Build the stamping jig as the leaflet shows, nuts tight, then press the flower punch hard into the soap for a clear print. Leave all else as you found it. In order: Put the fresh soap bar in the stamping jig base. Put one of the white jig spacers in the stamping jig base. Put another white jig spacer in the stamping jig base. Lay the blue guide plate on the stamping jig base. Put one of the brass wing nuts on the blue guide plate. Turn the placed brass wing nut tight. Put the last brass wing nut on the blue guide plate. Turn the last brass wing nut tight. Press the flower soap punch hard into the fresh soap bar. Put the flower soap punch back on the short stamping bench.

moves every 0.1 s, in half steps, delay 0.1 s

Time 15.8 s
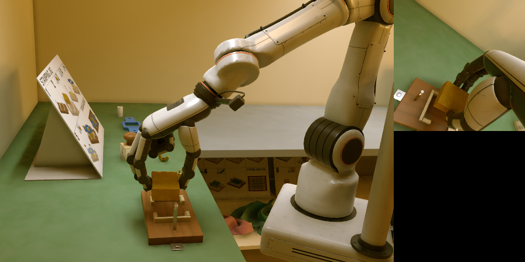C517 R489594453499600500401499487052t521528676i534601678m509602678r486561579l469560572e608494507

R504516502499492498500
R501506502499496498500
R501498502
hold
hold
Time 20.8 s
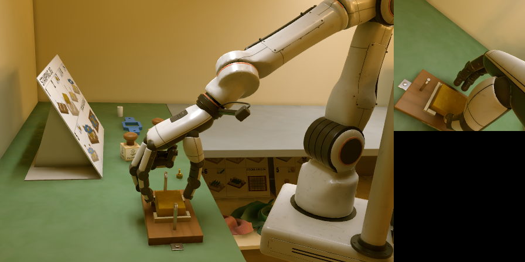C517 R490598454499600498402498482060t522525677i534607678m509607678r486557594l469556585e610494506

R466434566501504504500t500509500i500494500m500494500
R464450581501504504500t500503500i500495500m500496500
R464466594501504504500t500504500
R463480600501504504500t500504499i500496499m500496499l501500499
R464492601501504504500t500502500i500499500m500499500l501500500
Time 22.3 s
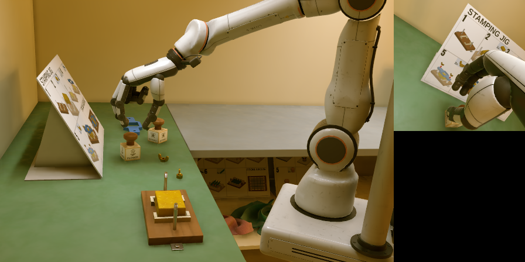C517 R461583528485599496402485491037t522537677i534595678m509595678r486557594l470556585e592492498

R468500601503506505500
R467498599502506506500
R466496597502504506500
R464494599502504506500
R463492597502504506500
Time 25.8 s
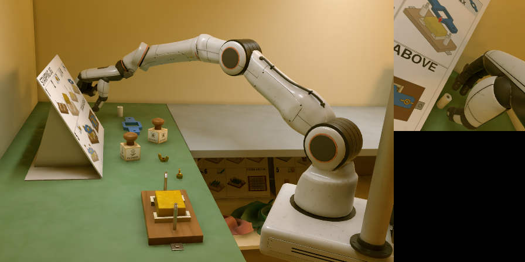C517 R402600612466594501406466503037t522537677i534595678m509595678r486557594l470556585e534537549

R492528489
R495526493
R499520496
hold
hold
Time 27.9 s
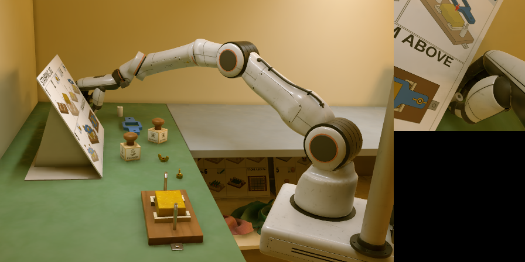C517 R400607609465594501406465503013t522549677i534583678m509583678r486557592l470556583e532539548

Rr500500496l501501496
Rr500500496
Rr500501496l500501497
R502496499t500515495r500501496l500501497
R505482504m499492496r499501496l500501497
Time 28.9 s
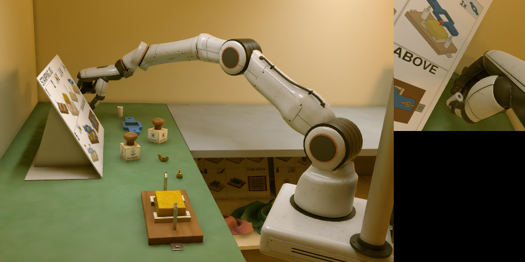C517 R403597612466594501406466502011t522550677i534582677m509582678r486559580l469559573e534536549

R562420491r499502499
R569436466499496496500
R569456439
R565474422498496494500
R559490410500496493500
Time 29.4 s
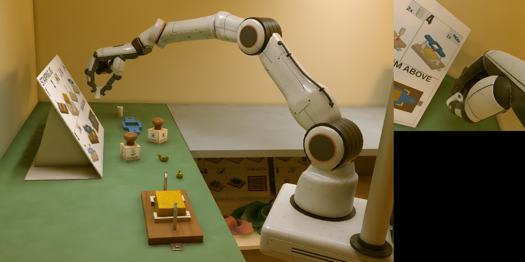C517 R420579608468595501405468500011t522550677i533582678m509582678r485561579l469560572e546519542

R554496403500496493500
R549502402498496494500
R547504403498494494500
R544504403498494494500
R543504401498496494500
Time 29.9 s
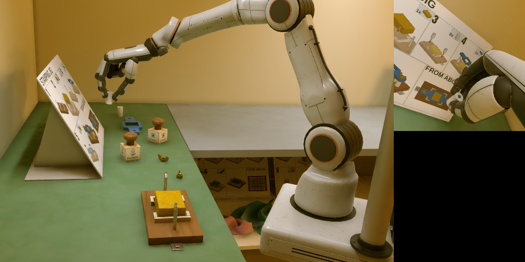C517 R434578583471596500404471497011t522550677i533582678m509582678r485561579l469560572e561502524

R542506400498496494500
R539506399498496494500
R539504399498496494500
R539502399498494494500
R539502402498494494500
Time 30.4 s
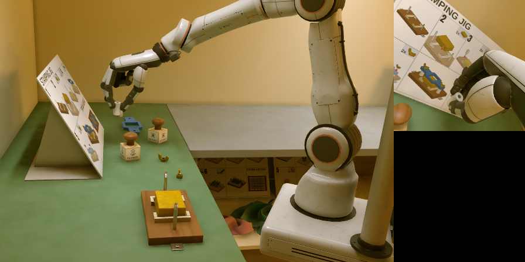C517 R445580556475597499403475495011t522550677i533582678m509582678r485561579l469560572e575495509

R539504399498496494500t498518494m499491496
R537502400499496496500
R536500399499496496500
R536500401498496494500
R537500403498496494500
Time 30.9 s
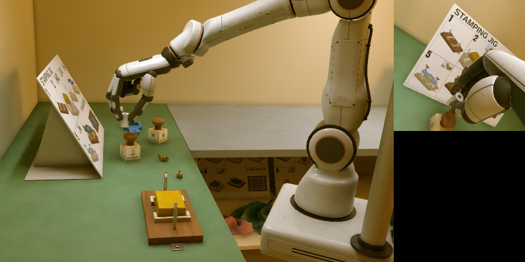C517 R455580529478598499403478492011t522550676i533582678m508582678r485561579l469560572e591492499

R537498400499496496500
R537496403499496496500
R536496401499494496500
R536498401499494496500
R536496401499496496500
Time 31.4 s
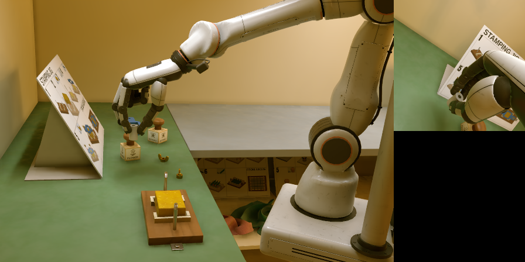C517 R466580502482598499402482489011t521550676i533582678m508582678r485561579l469560572e606493496

R536496401497496495500
R537496403497496495500
R537496403499496496500
R539496402499496496500
R540498401497496495500
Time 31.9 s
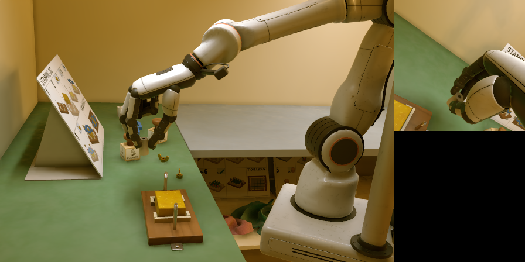C517 R476580476485599499402485485011t521550676i533582678m508582678r485561579l469560572e616495502

R540500401497496495500
R541502402498496494500t498518494
R544506403498496494500
R546510409497496495500
R545514425497496495500
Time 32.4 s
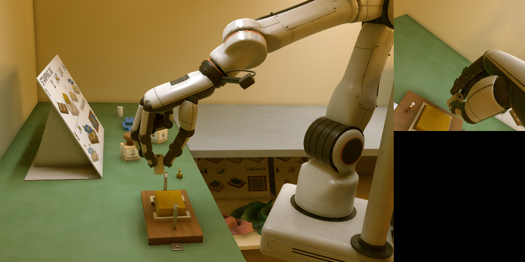C517 R487580449488599499402489483011t521550676i533582678m508582678r485561579l469560572e613496510

R539520444
R529522465499498496500
R521522481499498496500
R511512495
hold
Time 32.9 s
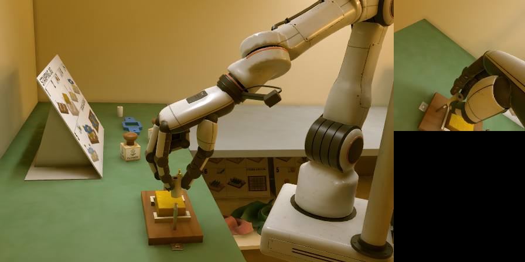C517 R496585435491600499402491481011t521550676i533582678m508582678r485561579l469560572e608495512

R501498502
hold
R501500502
R501504502499500506500
R503508500499500513500
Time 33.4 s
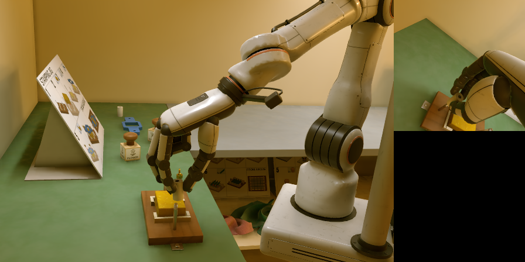C517 R497586435491600499402491481011t521550676i533582678m508582678r485561579l469560572e608495512

R506512501499500516500
R506512501499500516500
R503510500
R501510502500500503500
R501510502
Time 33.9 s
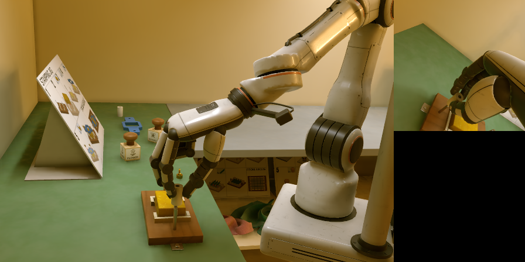C517 R497588435480598498404480481011t521550676i533582678m508582678r485561579l469560572e609496515

R501510502
R501508502
hold
hold
hold
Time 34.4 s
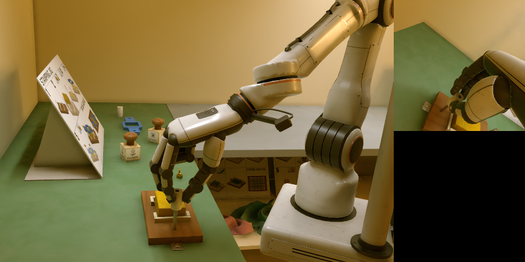C517 R497591435480598498404480481011t521550676i533582678m508583678r485561579l469560572e609495515

hold
hold
R500498503
hold
R501498504
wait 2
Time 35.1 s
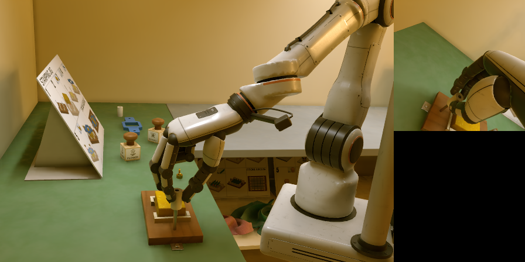C517 R497591435480598498404480481011t521550676i533582678m508583678r485561579l469560572e609495515

R500512500
R500526500
R500536500
R501540502
R501538502t498517494i499493497m500491497
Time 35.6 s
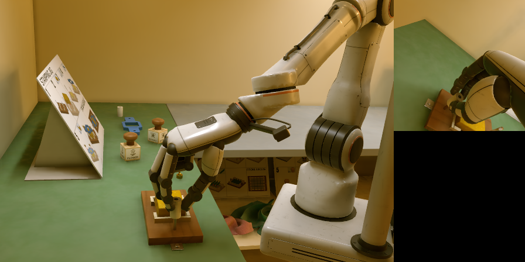C517 R497597435480598498404480481011t521550676i533582678m508583678r485561579l469560572e607495513

R501530502
R501520502
R503512500
R502506499
hold
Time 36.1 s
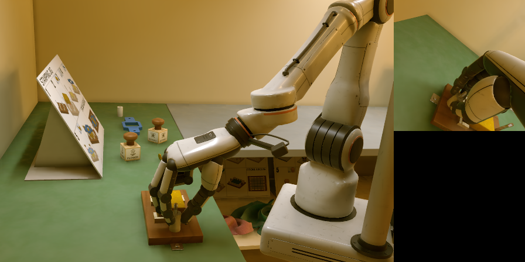C517 R497603435480598498404480481010t520550676i533581677m508583678r485561579l469560572e604494510

R501500502
hold
Rt500513496i499496499m500493497
Rt500504499i500499500m500497499
Rt500499500i500501500m500501500
Rt500499500m500501500
Rt500498500i500502500m500502500
Rt500498500i500502500m500502500
Rt500494500i500506500m500506500r500499502l500499502
Rt501490500i500512500m500512499l500500504
Ri500510501m500509499r500497509l500498505
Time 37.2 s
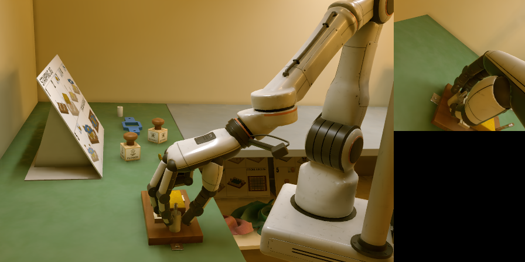C517 R497604435480598498404480481022t519545677i534587677m508589679r486560580l468559573e604494510

Rt501495500m501504500r500498506l501497508
Rr500499504
Rt501500500r500498505l501500504
Rl501500502
Rr500499504l501500502
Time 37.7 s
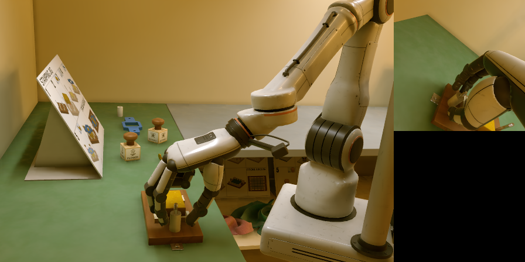C517 R497603435480598498404480481036t521538676i534595678m509595678r486557590l469557582e604494510

Rr500501502
Rr500501502l501499502
Rr500501502
R500496503
R500482503
R500462503
R498440504501502502500
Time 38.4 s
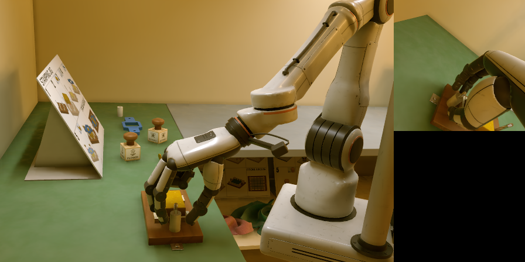C517 R497602435480598498404480481036t521538676i534595678m509595678r486557594l470555585e604494510

R492430510500504500500
R479428532502508499500
R465432559502512499500
R458450579500512500500
R455470593500512500500
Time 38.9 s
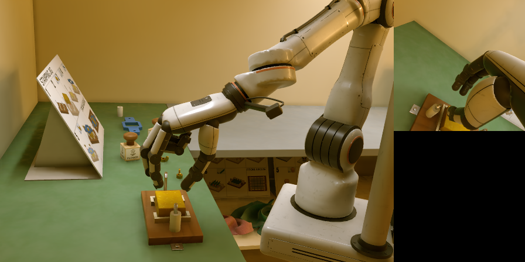C517 R492584441480598499403480487036t521538676i534595678m509595678r486557594l470555585e612496515

R455484600500514500500
R458490603501514502500
R460496604501514502500
R460500604503514500500
R460504604503514500500
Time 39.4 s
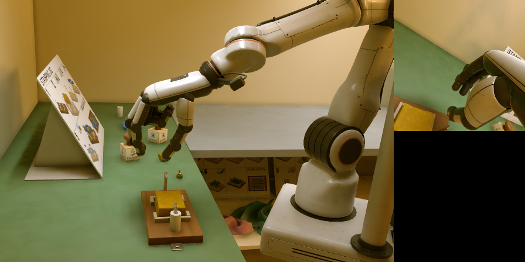C517 R481580467481598500402481498036t521538676i534595678m509595678r486557594l470555585e619497508

R462504605503514500500
R464504606501514502500
R466504607502514503500
R466504607504514502500
R466504607503514500500
